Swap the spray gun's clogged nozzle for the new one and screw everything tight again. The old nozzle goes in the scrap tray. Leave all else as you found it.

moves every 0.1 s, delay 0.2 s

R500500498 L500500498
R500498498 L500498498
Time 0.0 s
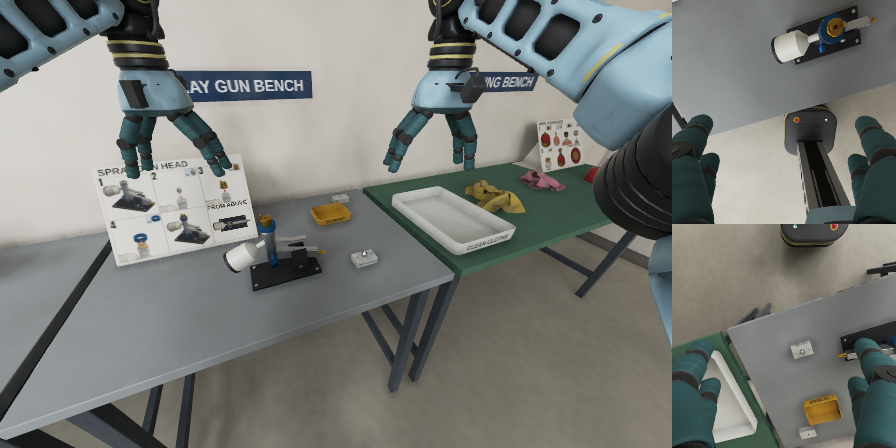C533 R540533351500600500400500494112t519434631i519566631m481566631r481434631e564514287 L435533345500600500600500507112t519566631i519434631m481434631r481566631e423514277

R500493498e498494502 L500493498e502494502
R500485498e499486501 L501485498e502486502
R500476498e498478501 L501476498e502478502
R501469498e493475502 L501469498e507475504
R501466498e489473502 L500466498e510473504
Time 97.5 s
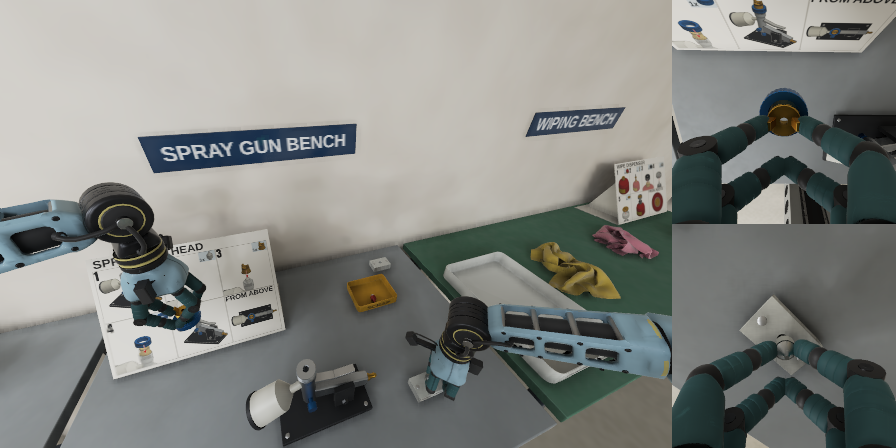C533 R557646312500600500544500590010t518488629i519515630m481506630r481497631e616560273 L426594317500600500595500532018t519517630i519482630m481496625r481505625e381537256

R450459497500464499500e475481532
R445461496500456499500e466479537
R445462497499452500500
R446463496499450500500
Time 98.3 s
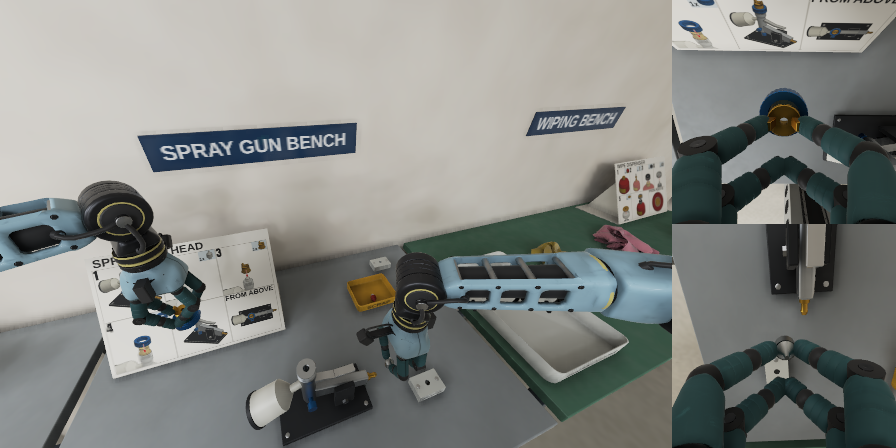C533 R530621311501600500473500596010t518488629i519515630m481506630r481497631e600549289 L427594317500600500595500532018t519517630i519482630m481496625r481505625e381536256

R444466496499455501500e450485520
R444472496500460500500t501529482i499456464e447488518
R446482496500469500500e448494515
R451493496500480501500e454497511
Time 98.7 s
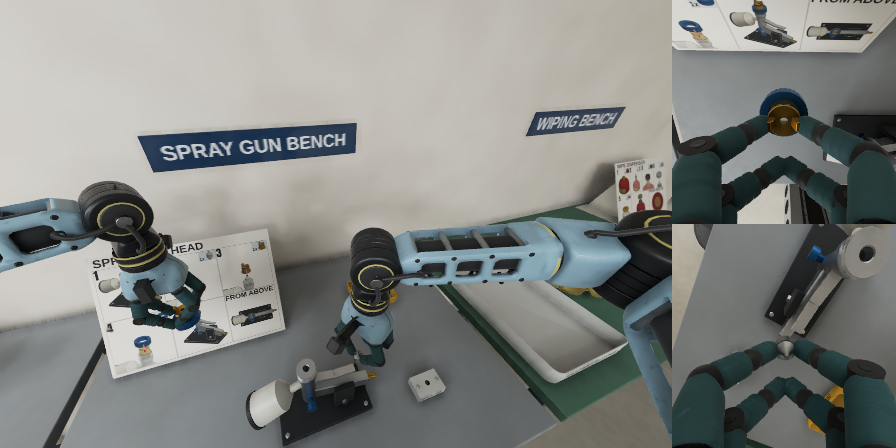C533 R510608310500600500421500561010t518488629i519515630m481506630r481497631e585543297 L427594317500600500595500532018t519517630i519482630m481496625r481505625e381536256

R459501496500490501500e461501508
R468507497
R478507498
R488505499
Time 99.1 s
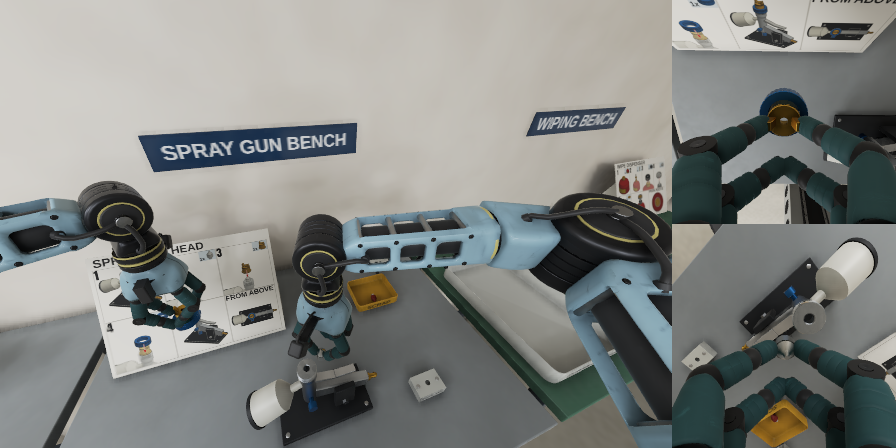C533 R493603309501600500407501536010t519488629i519515630m481506630r481497631e569541301 L427594317500600500595500532018t519517630i519482630m481496625r481505625e381536255

R496502499
Ri499456464
Ri499456464
Ri499456464
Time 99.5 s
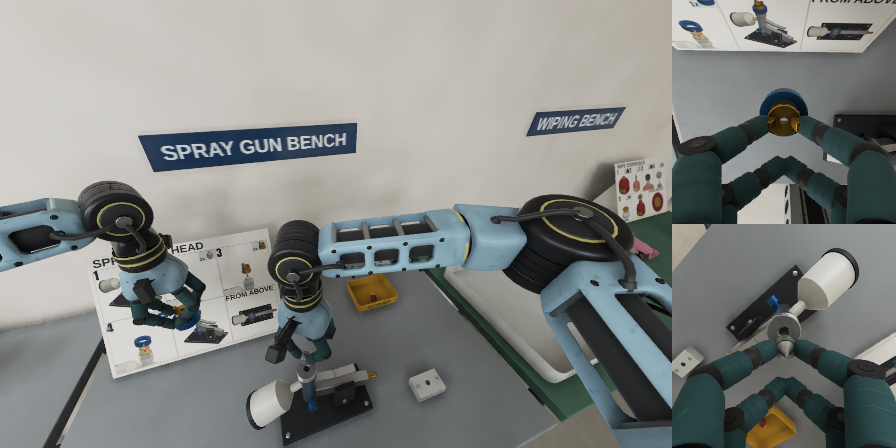C533 R487605309501600500406501535010t519488629i519515630m481506630r481497631e563543302 L427594317500600500595500532018t519517630i519482630m481496625r481505625e381536255

Ri499456464
R501502499i499456463
R502504498i499456463
R502506498i499456463
R502507498i499456463
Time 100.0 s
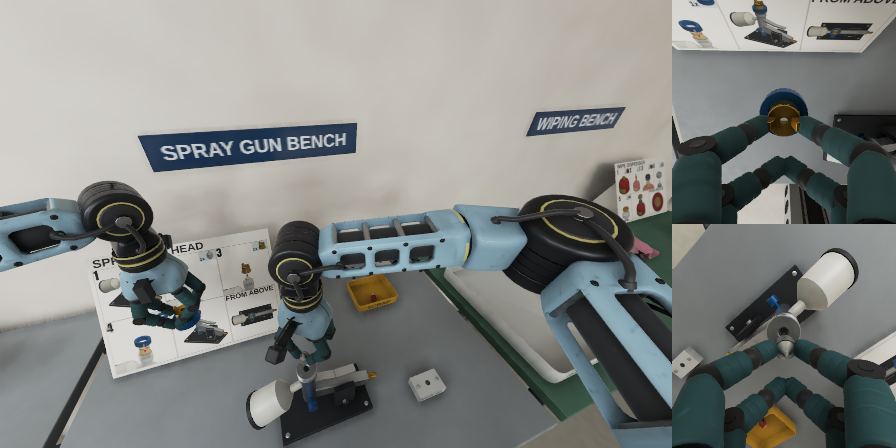C533 R487606309500600500407500536010t519488629i519515630m481506630r481497631e563543302 L427594317500600500595500532018t519517630i519482630m481496625r481505625e381536255

R501507499i499456463
R501507499i499456463
R501506499i499456463
R501505499i499456463
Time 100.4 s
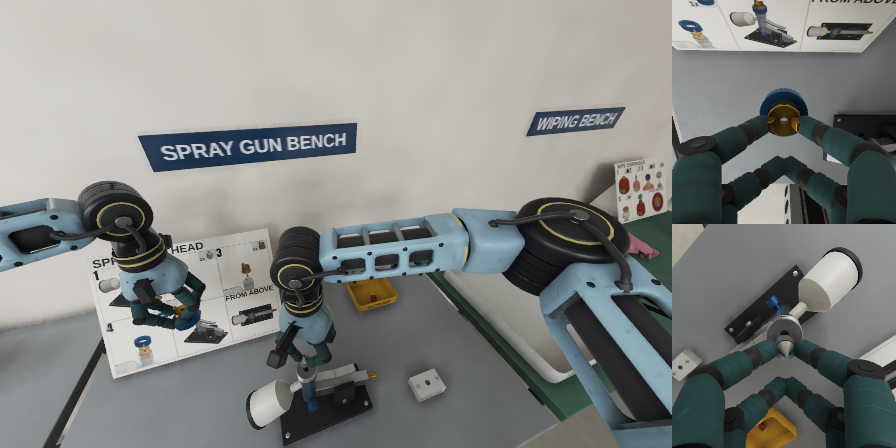C533 R487608309500600500407500536010t519488629i519515630m481506630r481497631e563544303 L427594317500600500595500532018t519517630i519482630m481496625r481505625e381536255

R501505499i499456463
R501505499i499456463
R502505499i499456463
R502504499i499456463
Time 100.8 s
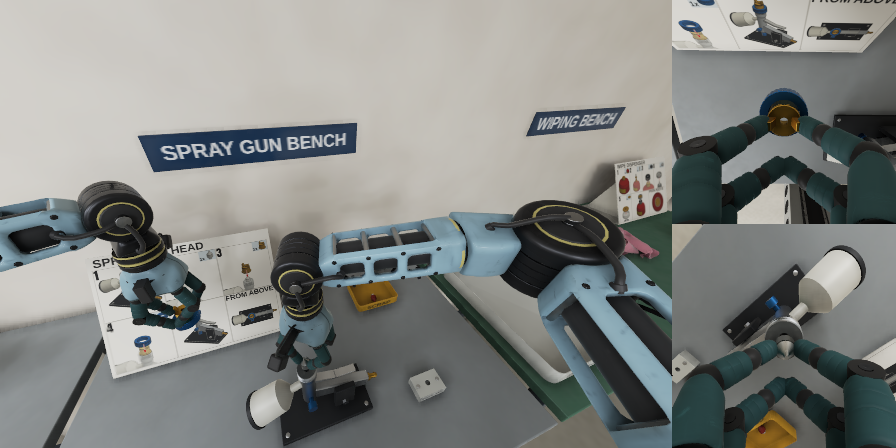C533 R487610309500600500407500536010t519488629i519515630m481506630r481497631e563545303 L427594317500600500595500532018t519517630i519482630m481496625r481505625e381536255

R502504498i498456463
Ri498456463
Ri498456463
R501500499i498455463 Lt500469484i499546462
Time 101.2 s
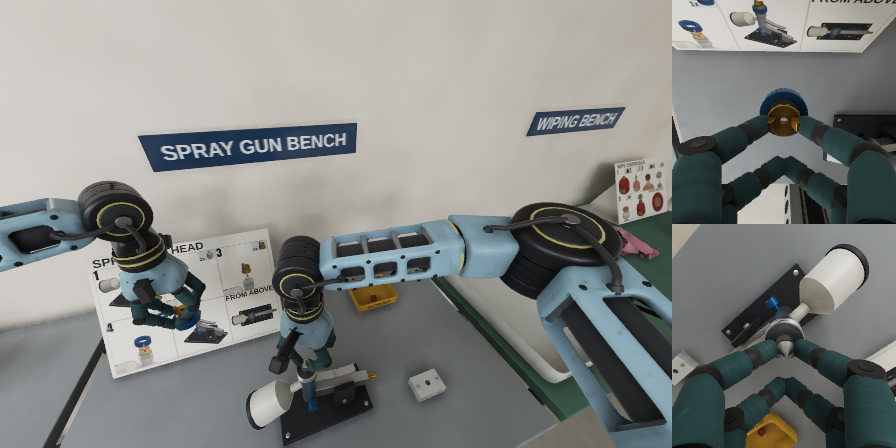C533 R487612309500600500407500536010t519488629i519515630m481506630r481497631e563545303 L427594317500600500595500532018t519517630i519482630m481496625r481505625e381536255

Ri498456463
Ri498456463
Ri498456463
Ri498456463
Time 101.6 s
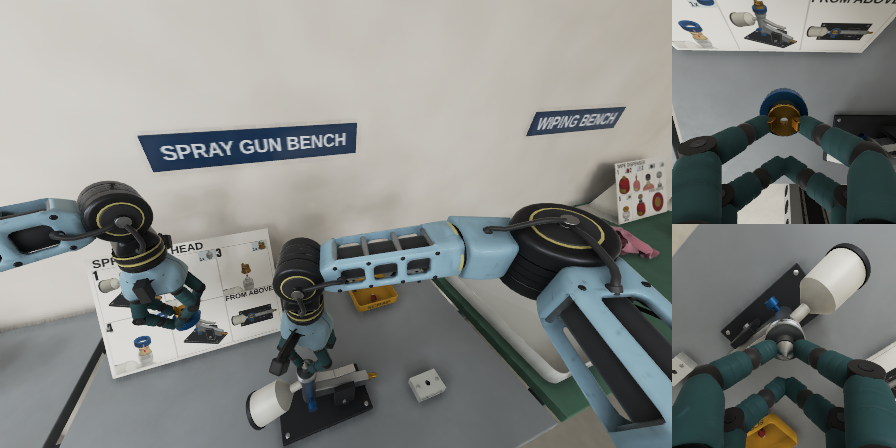C533 R487612308500600500407500536010t519488630i519514630m481506630r481497631e563546303 L427594317500600500595500532018t519517630i519483630m481496625r481505625e381536255

R502500498500505500500i498456463
R503500498500512500500i498456463
R505501496500525500500i498456463
R506501495500537500500i498456463
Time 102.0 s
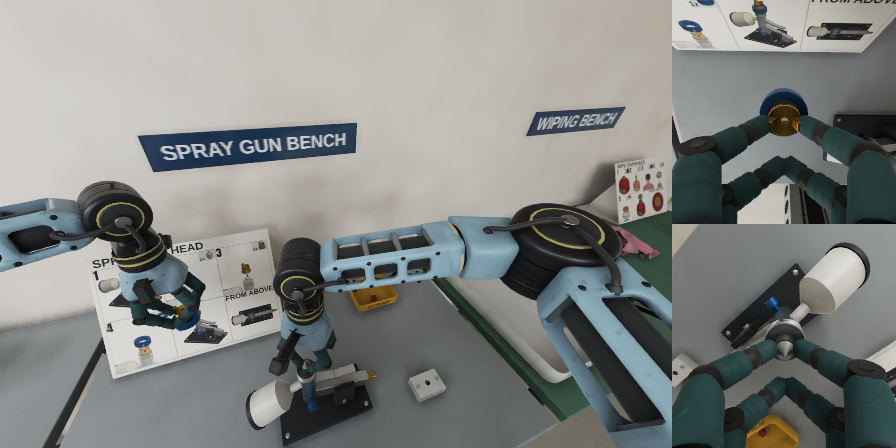C533 R487612308500600500407500538010t519488629i519514630m481506630r481497631e563546303 L427594317500600500595500532018t519517630i519483630m481496625r481505625e381536255

R507501493500551500500i498456463
R507500491500561500500i498456463e503491498
R506500489500568500500i498456463e502488497
R504500488500571500500i498456463
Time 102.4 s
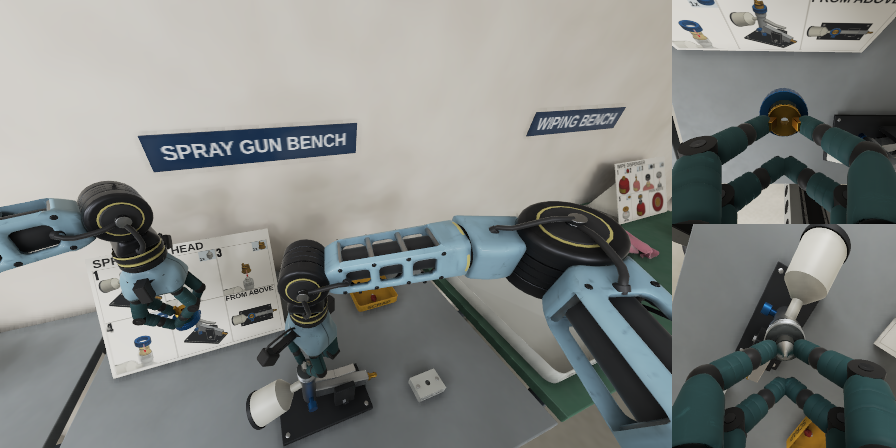C533 R489612307500600500432500574010t519488629i519514630m481506630r481497631e564545303 L427594317500600500595500532018t519517630i519483630m481496625r481505625e381536255

R501501487500571500500i498456463
R499501487500571501500i498456463
R497500488500572501500i498456463
R495500489499572501500t500528483i498456463e491489497
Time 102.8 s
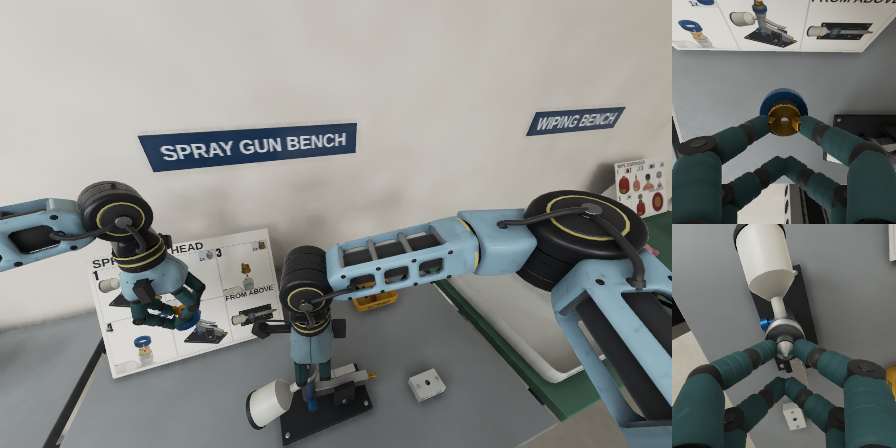C533 R490612304500600501496500600010t519488629i519514630m481506630r481497631e565541302 L427594317500600500595500532018t519517630i519483630m481496625r481505625e381536255

R493500490499572500500i498456463
R491500492499571500500i498456463
R490500494500571500500i498456463
R490500496500571501500i498456463
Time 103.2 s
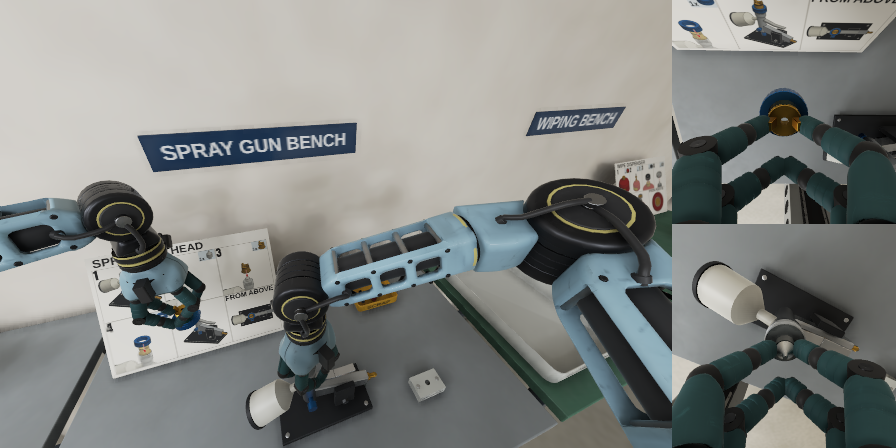C533 R488612301500600500578500563010t519488629i519514630m481506630r481497631e562537301 L427594317500600500595500532018t519517630i519483630m481496625r481505625e381536255

R490501499500572501500i498456463e485489496
R490500501500572501500i498456463
R490500503500572500500i498456463
R492500505500571500500i498456463
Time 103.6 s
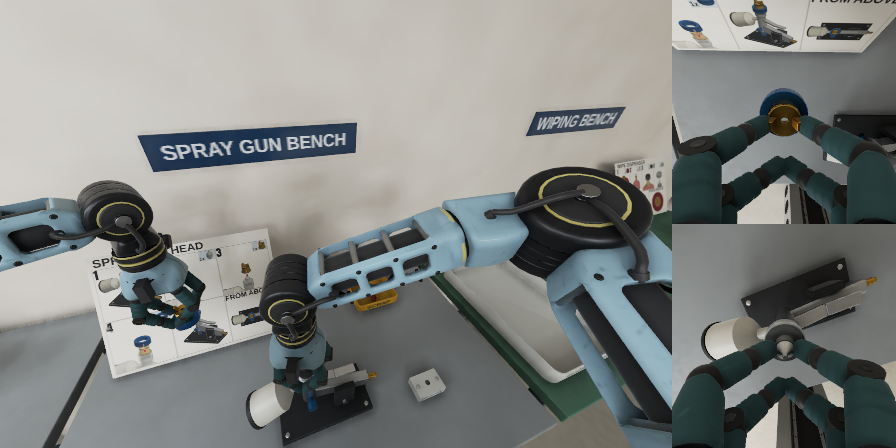C533 R485612300500600500600500497010t519488629i519514630m481506630r481497631e558534300 L427594317500600500595500532018t519517630i519483630m481496625r481505625e381536255

R493500507500571501500i498456463
R495500508501571501500i498456463
R497500509501572501500i498456463e489487492
R500500510501572500500i498456463e490485491
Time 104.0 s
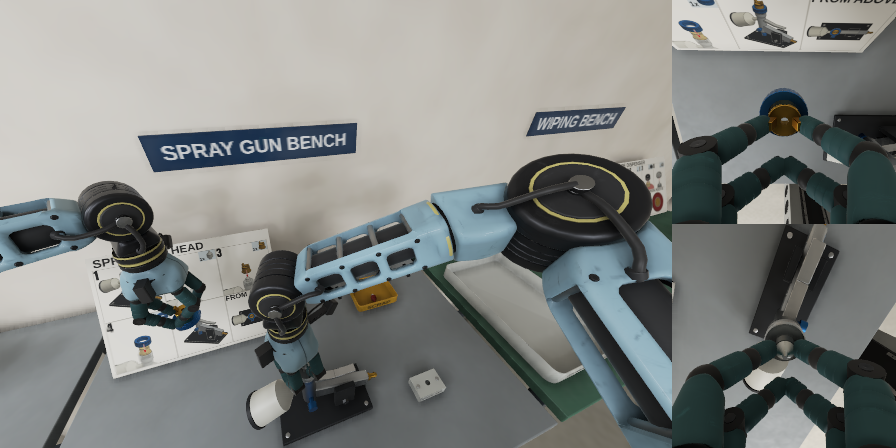C533 R481613302500600500558500418010t519488629i519514630m481506630r481497631e553530298 L427594317500600500595500532018t519517630i519483630m481496625r481505625e381536256

R502500510500572500500i498456463e491485491
R504500510500571501500i498456463
R507500509501571501500i498456463
R508500507501570500500i498456463
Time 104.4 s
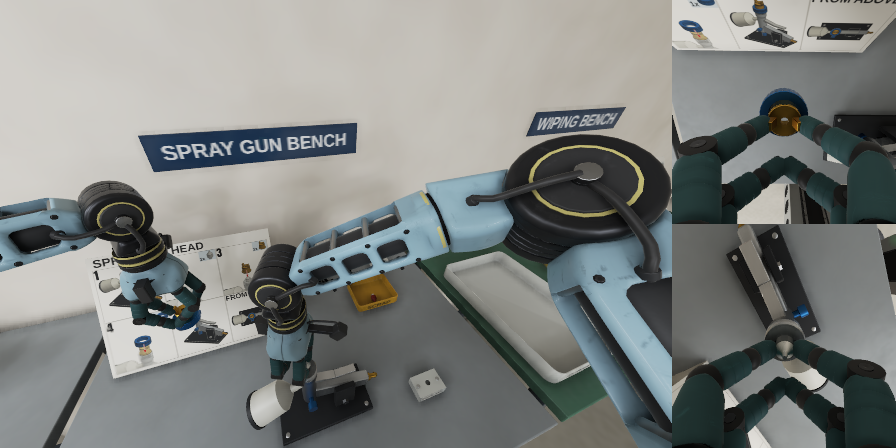C533 R481613306500600500479500402010t519487630i519514630m481506630r481497631e550526295 L427594317500600500595500532018t519517630i519483630m481496625r481505625e381536256

R507500505500553500500i498456463
R505500502500531500500i498456463
Ri498456463
R502500499i498456463
